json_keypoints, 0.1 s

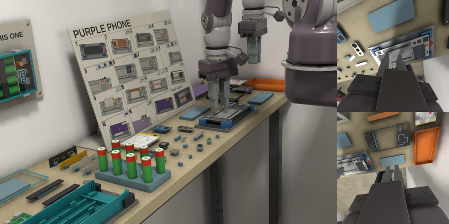R 370 -256 127, -1 0 -100, 0 -100 0, 12. L 374 -22 54, 1 -1 -100, -50 -87 0, 23. Base. Camera -137 954 394, 54 -78 -31, -83 -55 -7
{"right": {"points": [370.6, -256.2, 247.1, 369.9, -239.9, 127.1, 369.8, -271.8, 127.0]}, "left": {"points": [373.3, -21.1, 174.2, 363.5, -40.7, 54.3, 384.9, -3.6, 54.2]}, "base": [0.0, 0.0, 0.000]}

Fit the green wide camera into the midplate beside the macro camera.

{"right": {"points": [370.6, -256.1, 247.1, 370.0, -239.9, 127.2, 369.9, -271.8, 127.1]}, "left": {"points": [365.5, 3.9, 174.5, 352.7, -13.9, 54.6, 379.6, 19.5, 54.4]}, "base": [0.2, 0.2, 0.000]}
